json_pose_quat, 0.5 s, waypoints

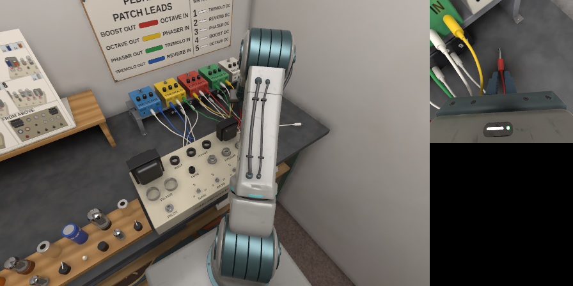R 608 -381 32, 46 -27 -85, -51 -86 -1, 13. Base. Head -30 50. Camera -9 111 665, 56 -32 -76, -50 -87 0
{"arm": {"position": [0.608, -0.381, 0.032], "rotation": [0.070, 0.926, -0.255, 0.269], "gripper": 0.013}, "base": [0.000, 0.000, 0.000], "head": [-0.522, 0.866]}

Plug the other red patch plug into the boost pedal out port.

{"arm": {"position": [0.607, -0.381, 0.016], "rotation": [0.072, 0.928, -0.250, 0.268], "gripper": 0.022}}
